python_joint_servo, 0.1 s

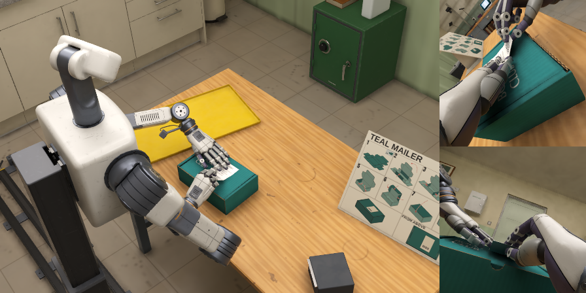R joints 31 12 -107 79 -79 -83 134, 432 90 102, 82 42 -39, 45 -5 89, 0, tips 15 42 124, 24 52 125, 6 54 124, -10 43 56, -22 42 51. L joints 13 33 -22 80 83 -67 -82, 481 206 37, 8 -19 -98, -15 97 -20, 36, tips 55 -104 74, 28 -149 89, 5 -160 94, -17 -149 92, -40 -123 85. Torso joints 838. Base. Camera -227 -1106 1500, 37 63 -68, 83 -56 -6
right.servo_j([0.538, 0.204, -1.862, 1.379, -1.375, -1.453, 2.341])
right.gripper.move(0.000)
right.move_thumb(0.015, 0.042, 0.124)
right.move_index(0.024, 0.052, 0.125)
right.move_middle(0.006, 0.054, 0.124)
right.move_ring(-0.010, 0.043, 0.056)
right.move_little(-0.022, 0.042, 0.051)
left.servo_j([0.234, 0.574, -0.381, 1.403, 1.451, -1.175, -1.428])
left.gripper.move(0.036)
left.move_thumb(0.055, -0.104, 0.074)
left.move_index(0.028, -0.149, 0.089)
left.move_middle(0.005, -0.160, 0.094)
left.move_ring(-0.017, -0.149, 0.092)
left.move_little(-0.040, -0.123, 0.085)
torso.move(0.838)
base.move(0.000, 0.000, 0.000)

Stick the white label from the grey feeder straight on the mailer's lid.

right.servo_j([0.540, 0.206, -1.862, 1.384, -1.374, -1.452, 2.341])
right.move_thumb(0.018, 0.057, 0.119)
right.move_index(0.022, 0.044, 0.121)
right.move_middle(0.006, 0.049, 0.121)
left.servo_j([0.252, 0.560, -0.419, 1.367, 1.391, -1.161, -1.405])
left.gripper.move(0.021)
left.move_index(0.026, -0.143, 0.096)
left.move_middle(0.004, -0.154, 0.102)
left.move_ring(-0.018, -0.145, 0.097)
